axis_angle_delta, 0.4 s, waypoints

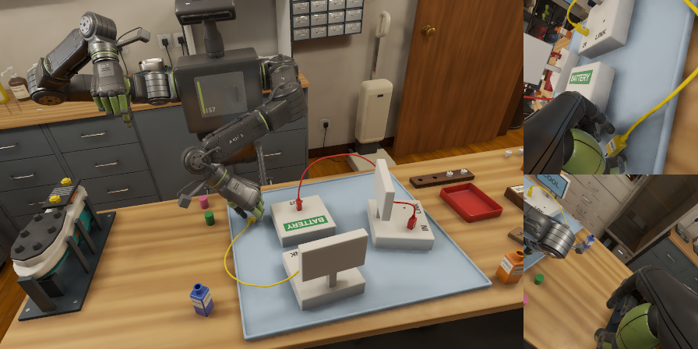R 356 -234 301, 0 1 -100, 99 14 0, 17, tips 15 24 124, 15 69 125, 7 44 74, -10 40 66, -21 39 59. L 484 35 26, -25 19 -95, -58 -81 0, 17, tips 15 -25 124, 15 -69 125, 6 -43 74, -10 -40 66, -22 -39 59. Base. Camera 1132 32 612, -82 6 -57, 13 99 -9

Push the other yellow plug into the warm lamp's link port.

right position: -0.1 0.0 0.0; gripper: 1.7; thumb: 0.0 0.0 0.0; index: 0.0 0.0 0.0; middle: 0.0 0.0 0.0; ring: 0.0 0.0 0.0; little: 0.0 0.0 0.0
left position: -0.1 0.0 -0.8; rotation: 0.08 -0.94 -0.34 0.1; gripper: 1.7; thumb: 0.0 0.1 0.0; index: 0.0 0.0 -0.1; middle: 0.0 0.0 0.0; ring: 0.0 0.0 0.0; little: 0.1 0.0 0.0
base: 0.0 0.0 0.0
